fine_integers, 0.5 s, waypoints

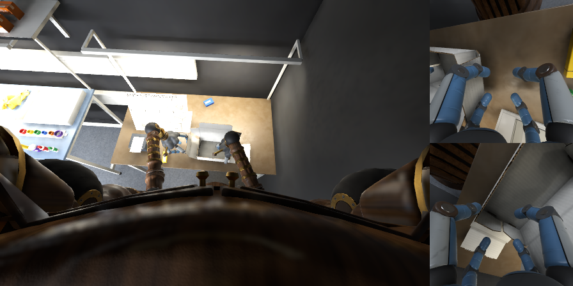R 430 -85 77, 8 -3 -100, 96 -25 8, 107, tips 0 -71 179, 52 0 179, -2 56 176, -52 0 178. L 463 246 56, -3 -43 -90, -66 69 -31, 75, tips 0 47 178, 47 0 179, 0 -47 179, -47 0 179. Base. Head 2 69. Camera 87 3 1111, 36 1 -93, 3 -100 0
43026,-8457,7742,24290,18795,723,10721,0,-7075,17886,5224,-21,17877,-162,5605,17637,-5160,0,17844,46326,24611,5597,10064,-27125,5999,7507,0,4744,17837,4719,9,17887,7,-4723,17878,-4697,-23,17854,0,0,0,282,11985

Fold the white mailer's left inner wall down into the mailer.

42829,-8441,6937,24562,18996,356,9138,0,-6576,17868,4976,-21,17778,36,5414,17817,-4827,0,17742,46013,18688,8181,9236,-25110,9466,7511,0,4745,17832,4731,5,17883,34,-4739,17875,-4694,-55,17874,-4,-5,0,256,11979
